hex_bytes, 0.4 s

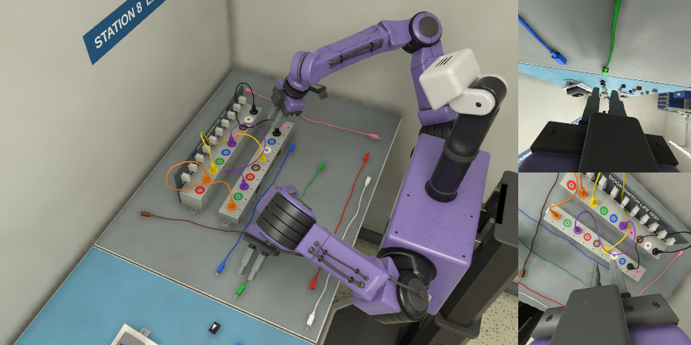R 45 917 973, -37 93 7, -33 -20 92, 21. L -31 1086 578, -45 58 -68, 84 0 -55, 21. Base. Camera 1149, 0 76 65, 100 0 0

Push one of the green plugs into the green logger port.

800800800800800800C778F67CF9727F0809810C77800800800
